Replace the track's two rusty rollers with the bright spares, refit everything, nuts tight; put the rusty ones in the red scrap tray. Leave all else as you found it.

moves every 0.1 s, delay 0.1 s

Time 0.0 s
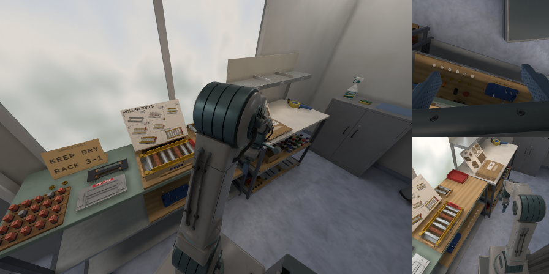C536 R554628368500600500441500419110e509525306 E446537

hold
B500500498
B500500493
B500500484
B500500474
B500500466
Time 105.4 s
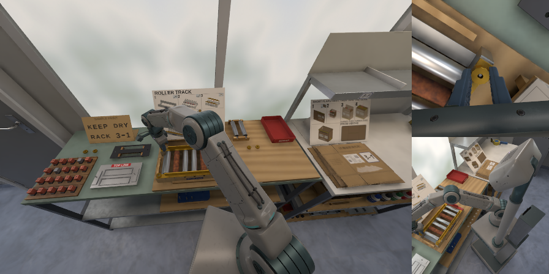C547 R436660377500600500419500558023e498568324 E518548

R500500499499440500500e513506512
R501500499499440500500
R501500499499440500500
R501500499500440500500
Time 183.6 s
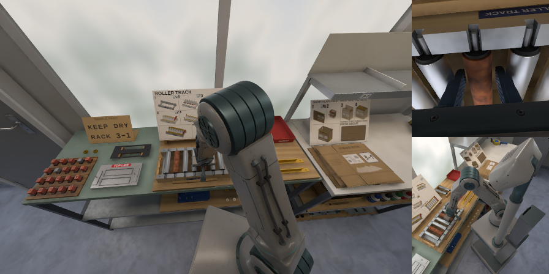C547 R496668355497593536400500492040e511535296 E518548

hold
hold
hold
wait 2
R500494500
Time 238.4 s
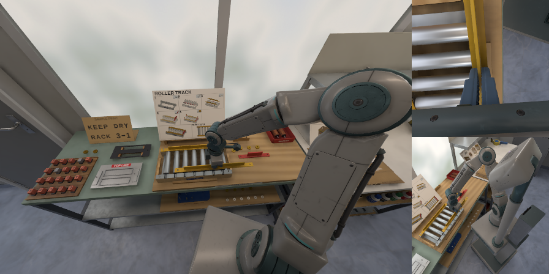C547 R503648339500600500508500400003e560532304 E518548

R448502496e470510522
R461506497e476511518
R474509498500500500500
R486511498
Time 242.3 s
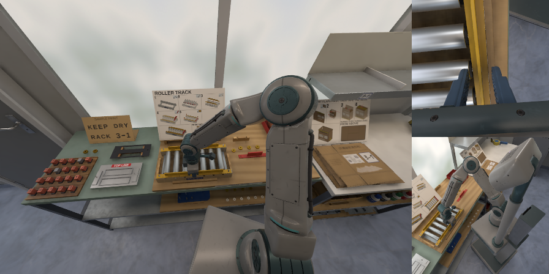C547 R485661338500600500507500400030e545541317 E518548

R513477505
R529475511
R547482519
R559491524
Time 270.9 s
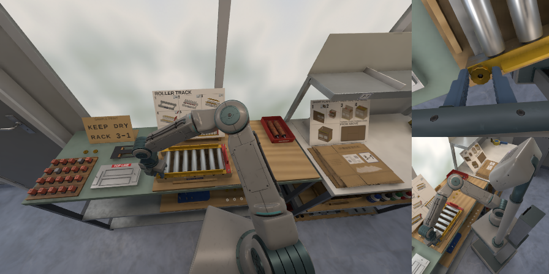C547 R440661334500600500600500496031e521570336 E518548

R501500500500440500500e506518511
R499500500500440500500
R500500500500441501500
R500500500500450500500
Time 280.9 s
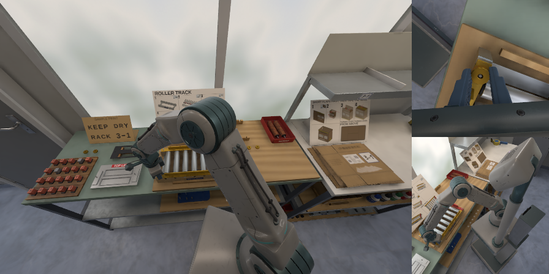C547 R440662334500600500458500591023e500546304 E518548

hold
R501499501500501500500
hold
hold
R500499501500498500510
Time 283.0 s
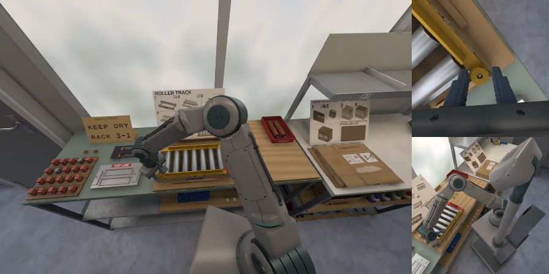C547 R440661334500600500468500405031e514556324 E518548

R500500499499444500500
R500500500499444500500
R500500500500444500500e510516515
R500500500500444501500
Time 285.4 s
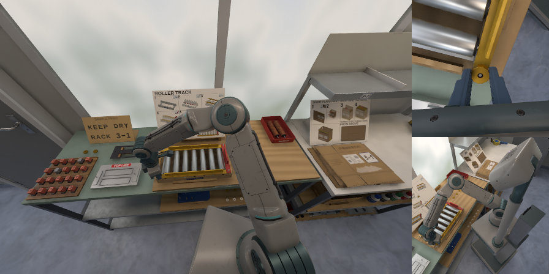C547 R439661334499600500523500403023e516560328 E518548

R501500500500557499500e490487486
R502500500500557499500
R502500500500558499500
R502500500500558499500
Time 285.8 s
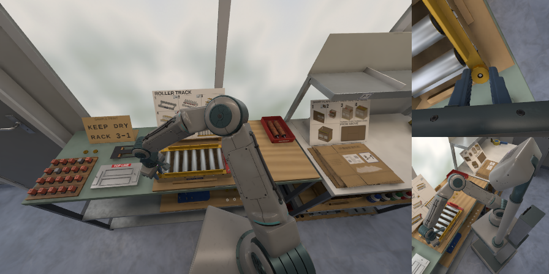C547 R439661334499600500447500415023e512555322 E518548

R501500500500556499500e489491486
R501500500500550499500
R501500500500544499500
R501500500500537499500
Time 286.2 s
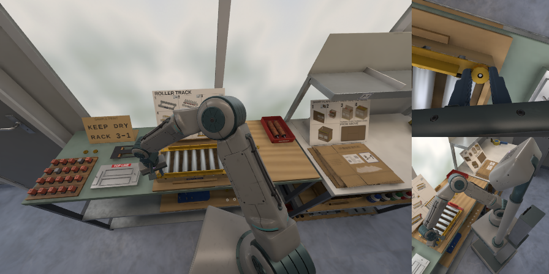C547 R439662335499600500404500470023e508551317 E518548

R501500500500532499500
R501500500500527499500
R501500500500523499500
R501500500500517499500
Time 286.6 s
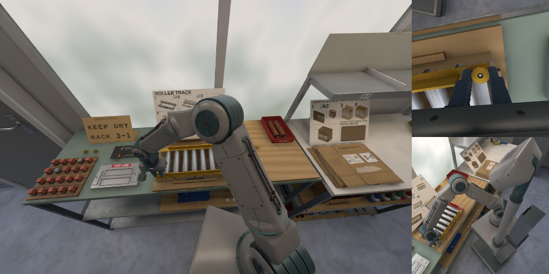C547 R440662335500600500400500509023e506549313 E518548

R501500500500512499500
R501500500500508500500
hold
hold
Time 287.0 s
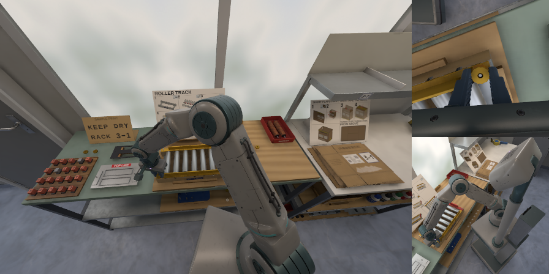C547 R440662334500600500402500519023e505549312 E518548

R501500500500501500510
R501500500500501500509
R500498500
R500490500
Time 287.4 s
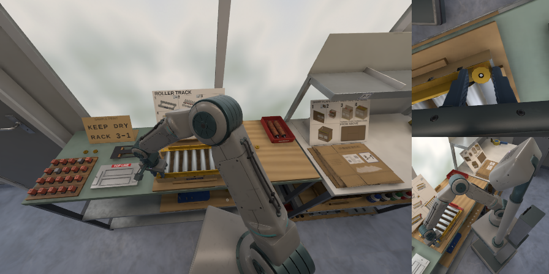C547 R440661334500600500402500520032e505548312 E518548

R502479500
R512470505e519485495
R525468512500499500504
R544477521500497499500
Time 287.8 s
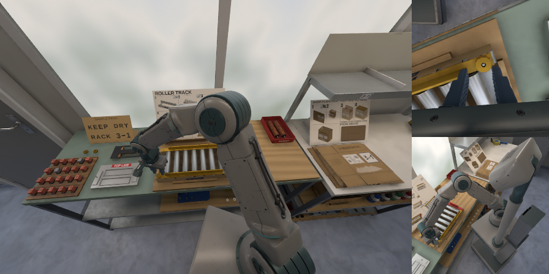C547 R445651337500600500402500520036e512543310 E518548

R557489527500495500500
R564498530499494500500
R565500530500493500500
R564500530500491500500
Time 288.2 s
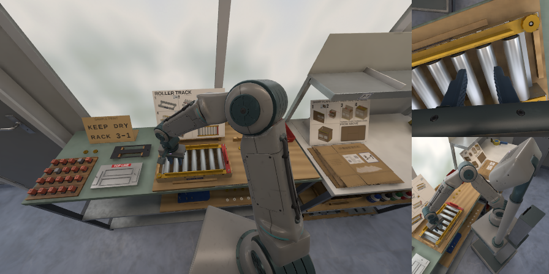C547 R465649346500600500401500513036e524538310 E518548

R564500530500489500500
R565500531500487499500
R565500530500486499500e539501504
R564500530500484500500e540503505
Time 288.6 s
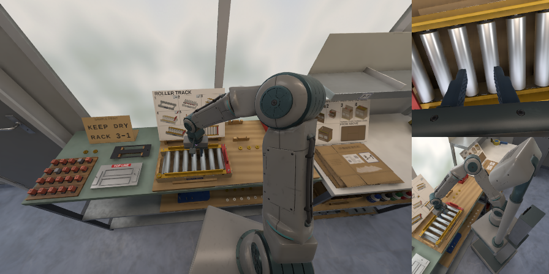C547 R494649360500600500400500495036e543536311 E518548

R564500530500483500500e540505505
R565500530500483500500
R564500530500483499500
R564500531500484500500
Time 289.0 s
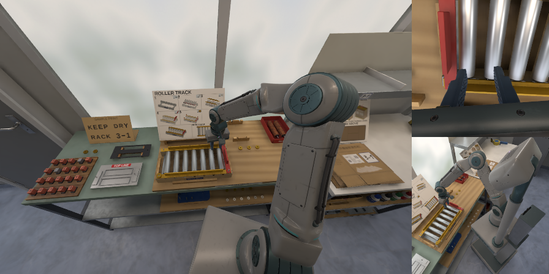C547 R520649372500600500404500472036e559538313 E518548

R564500530500486500500
R564501530500488500500
R562505529501489499500
R551522524501491499500
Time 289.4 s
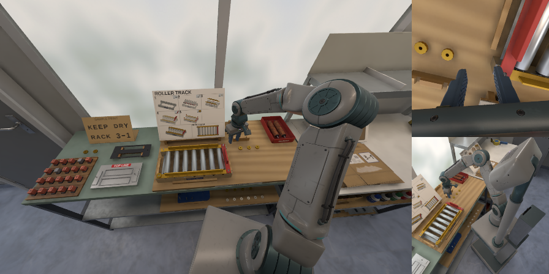C547 R542649383500600500410499456036e569542314 E518548

R536538517500492500500
R518544509500494500500e516528520
R507538503500496500500
R500528499
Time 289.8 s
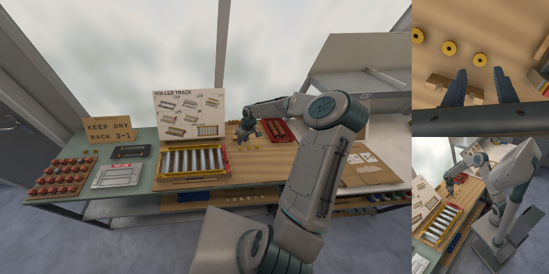C547 R555663389500600500415500447036e578552320 E518548

R499520499501499499500
R499511500
R500504500
hold
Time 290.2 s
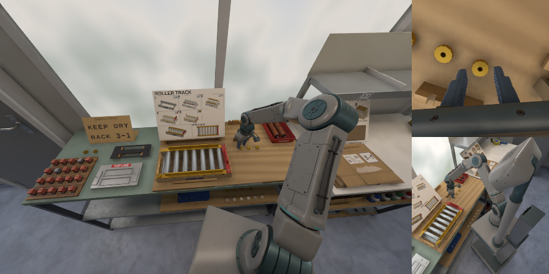C547 R555670389500600500416500446036e579557324 E518548

hold
R500506500
R500512500
R500515500
R500512500
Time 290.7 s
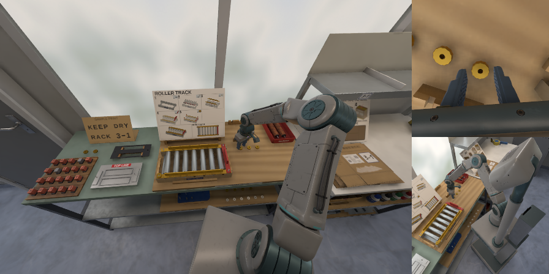C547 R555673389500600500416500446036e579559326 E518548

R500507500
hold
hold
R500500499500500500483
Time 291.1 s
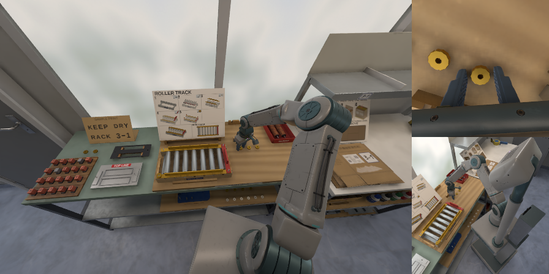C547 R555676389500600500416501446036e579560326 E518548

hold
hold
hold
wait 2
R500492500
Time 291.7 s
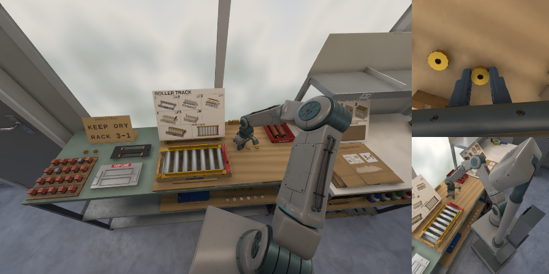C547 R555676389500600500416501446023e579560326 E518548

R500482500500499500500
R500469501500496500500
R499460500500492500500
R493449500500485501500
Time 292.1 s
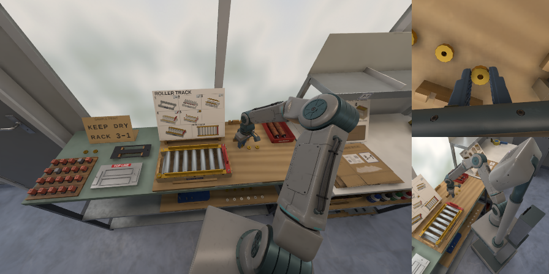C547 R555665389500600500419501442023e579554322 E518548

R484445498499477501500
R464458496499468500500e494488491
R446478495500461500500e489497503
R434493494500454500500e485505512
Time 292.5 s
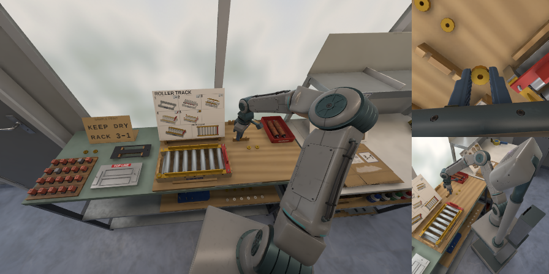C547 R542648388500600500449500414023e577549318 E518548

R432498493500449500500e483510517
R432500492500446500500e482514520
R433500493500445501500e480516521
R433499493500445501500e477519523
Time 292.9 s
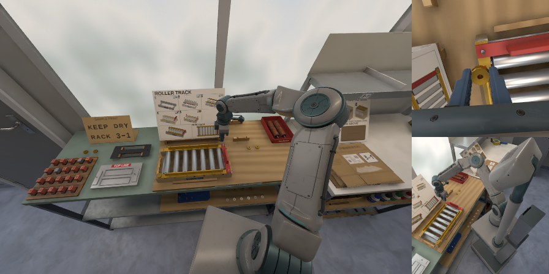C547 R515648385500600500519500402023e569553325 E518548

R433499493500445501500e474521523
R432499493500445500500e470523523
R432500493500445500500
R432500493501445501500
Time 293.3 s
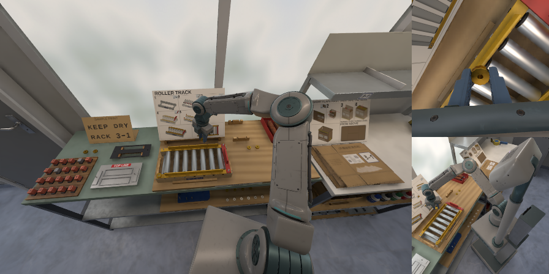C547 R488647382501600499582499443023e557562335 E518548

R433500493501445501500
R434499492500445501500
R433499492500447500500e450529513
R436500493500452500500
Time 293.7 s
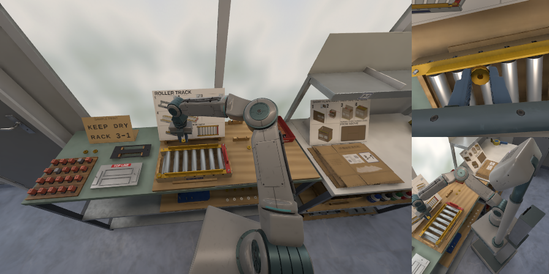C547 R465647379500600499600500506023e544570340 E518548

R441500494501458501500
R452499495501465501500
R464499496501473501500
R475500497500482500500
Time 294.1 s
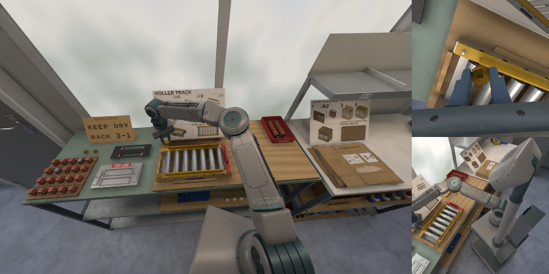C547 R441647377500600500579500561023e521581341 E518548

R482500498500489500500
R490500499
hold
hold
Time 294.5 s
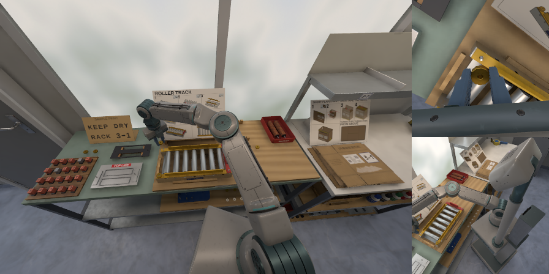C547 R436647376500600500573500568023e516583340 E518548

hold
R500499500
R500504500
R501512500
R501519500
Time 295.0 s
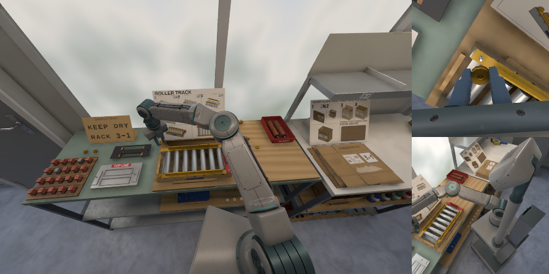C547 R436648377500600500573500568023e516583340 E518548

R501520501
R500517500
R500514500e500511504
R501511500e502508503
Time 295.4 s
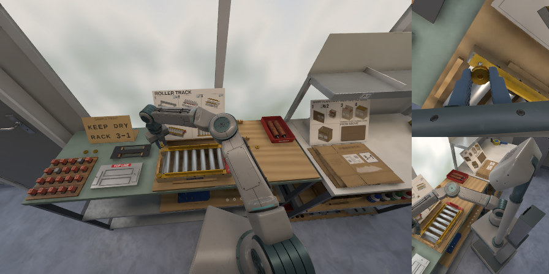C547 R436656377500600500573500568023e516587342 E518548

R501509501
R501506500
R500506499500499500500
R500506499
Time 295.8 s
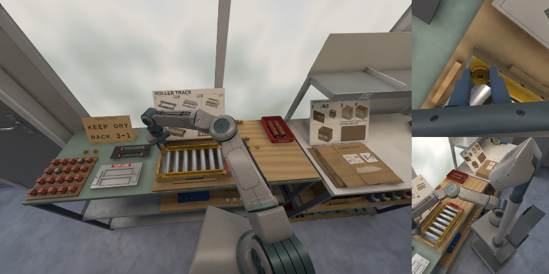C547 R437659377500600500573500568023e517589342 E518548

R500506500
R500504500
hold
hold
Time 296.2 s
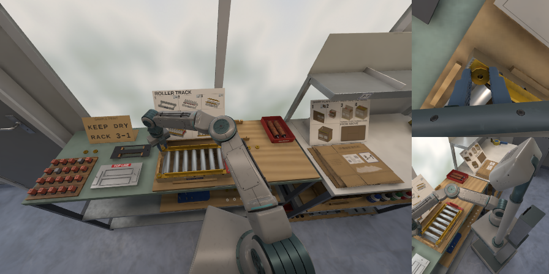C547 R436661377500600500573500569023e516589342 E518548

R500502500500514500500
R500502500500529500500
R500502500500544500500e499496498
R500502500500554500500
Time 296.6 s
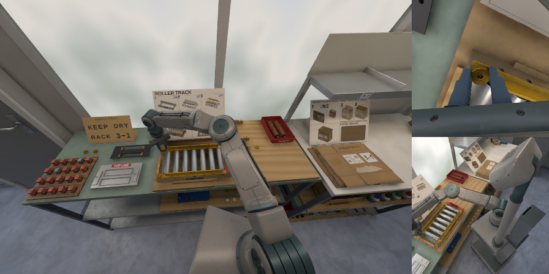C547 R436661377500600500587500549023e516588342 E518548

R501502500500559500500
R501502500500561499500
R501502500500561499500e496494497
R501502500500561499500
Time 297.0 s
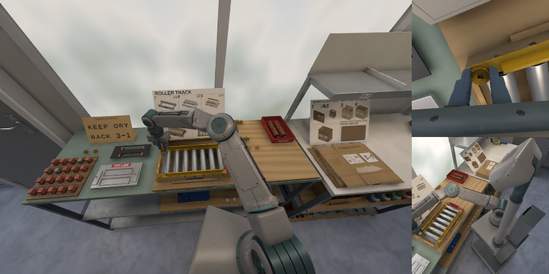C547 R436661377500600500596500471023e515585340 E518548

R501502500500561499500
R501502500500561499500
R501502500500561499500
R501502500500561499500e495494495
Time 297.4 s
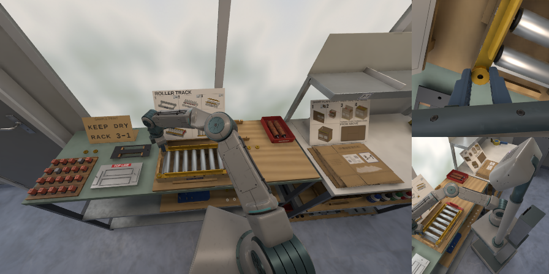C547 R436661377500600500543500410023e513582339 E518548

R501502500500561499500
R501502500500561500500
R502502500500561500500
R502502500500561499500
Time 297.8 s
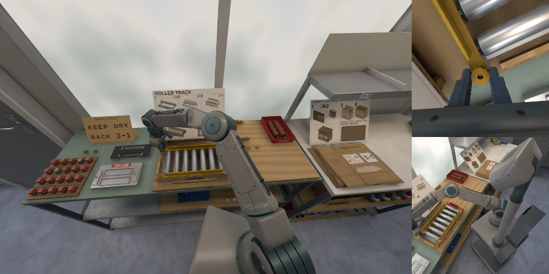C547 R436661377499600500452500412023e510577336 E518548

R502502500499561499500
R502502500499561500500e493494494
R501502500500561500500
R501502500500561499500
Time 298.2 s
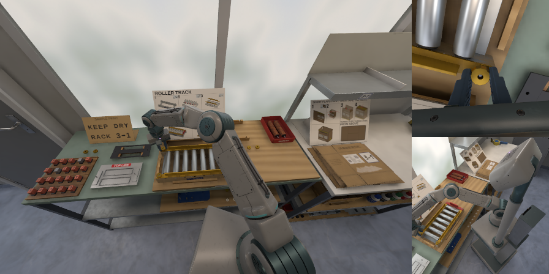C547 R436661377499600500403499477023e507574332 E518548

R501502500500561499500
R501502500500561499500e492494492
R501501500500561500500
R501501500500561500500
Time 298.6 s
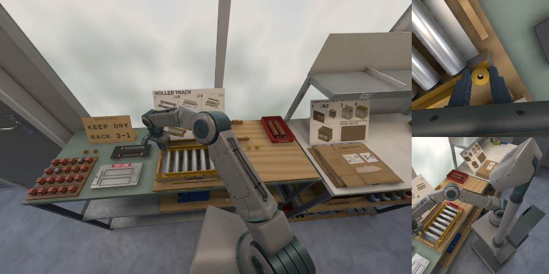C547 R436661377500600500418500557023e503571329 E518548

R501501500500561499500
R501501500500560499500
R501501500500551499500e492497493
R501501501500539500500
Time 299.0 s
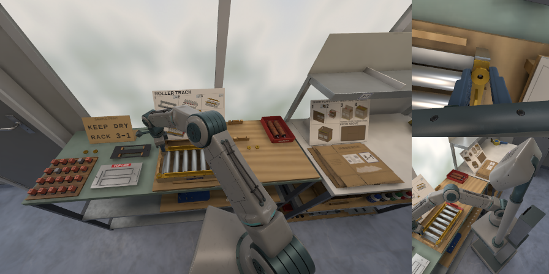C547 R436661377500600500476500597023e500569326 E518548

R501501501500522500500
R501501501500509500500
hold
hold
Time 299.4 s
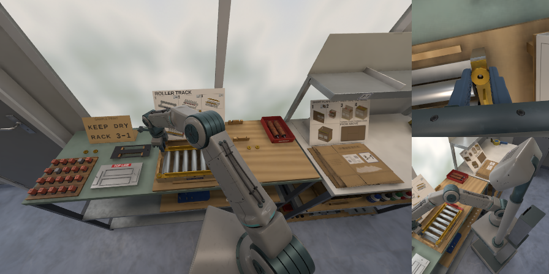C547 R436661377499600500503500600023e498569325 E518548

R500500500500500500500
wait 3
R501500501500498500510
R501501501500495499508
R501501500500484499500
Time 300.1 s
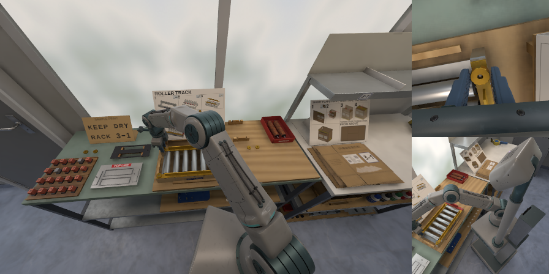C547 R437662377500600500501500600033e498569325 E518548

R499501499500472500500
R500500500500458501500
R500499500500447500500
R501499500500441500500
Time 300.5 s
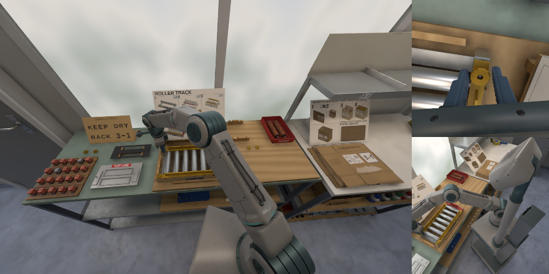C547 R437662377500600500450500587031e500570327 E518548

R500499500500440500500e512507511
R501500500499440500500
R500500500499440500500
R499500499500440500500
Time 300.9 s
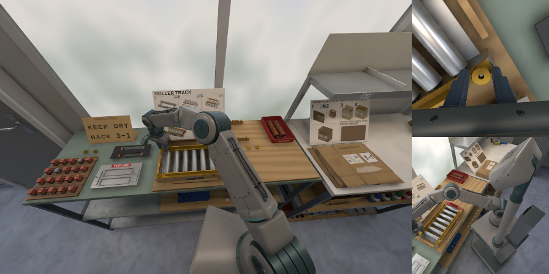C547 R437662377500600500405500531031e504572330 E518548

R500500499500440500500
R501500500500440500500
R500500501499440501500e510510510
R500500500499439500500
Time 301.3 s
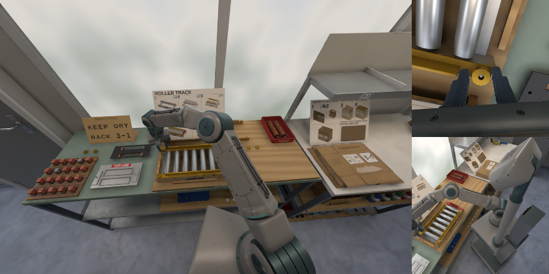C547 R436661377500600500413500451031e507574333 E518548

R501500500500440500500
R500499499500440500500e508509507
R500499499500440500500
R500500500500439500500
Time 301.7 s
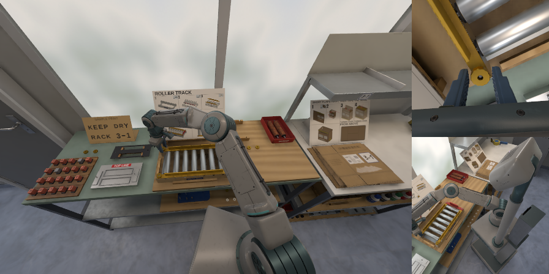C547 R436661377500600500489500401031e511579337 E518548

R500500500500440500500
R500500499500440501500e507510507
R500499500500440501500
R501500500500440500500
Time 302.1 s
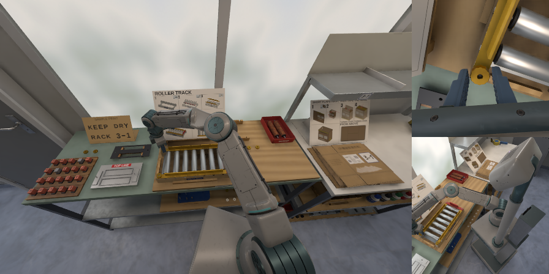C547 R437661377500600500566500425031e514583339 E518548

R500499500500440500500
R500500500500439500500e504510505
R500500500500439500500
R500500500500440500500
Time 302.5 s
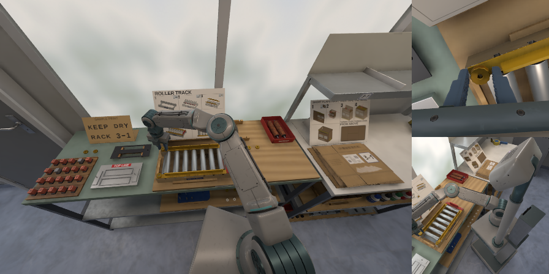C547 R437661377500600500600500499031e515586341 E518548

R500499499500442500500e504509504
R500500500500450500500
R501500500500462500488
R500500500500480500500
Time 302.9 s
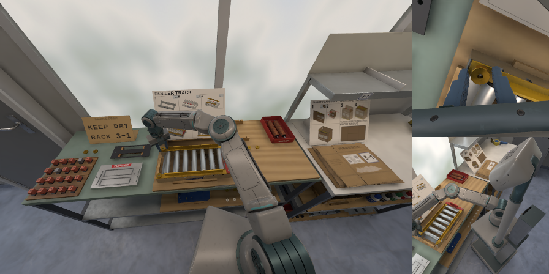C547 R436661377500600500577500563024e516589342 E518548

R500500500500497500500
R500500500500514501500
R500500500500527500500
R500500500500542500500e499496498
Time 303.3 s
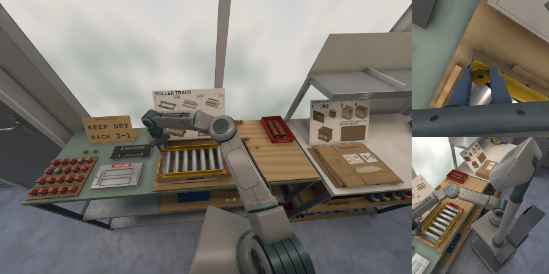C547 R436661377500600500585500553023e516588342 E518548

R500500500500553500500
R500500500500559500500
R500500500500560500500e496491496
R500500500500561500500
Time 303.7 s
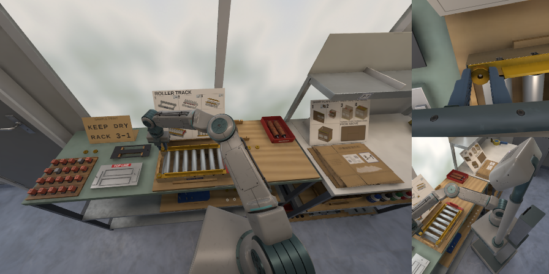C547 R436661377500600500598500479023e515585341 E518548

R501500500500561500500e497491496
R501500500500560500500
R501500500500560499500
R501500500500560499500e494493495
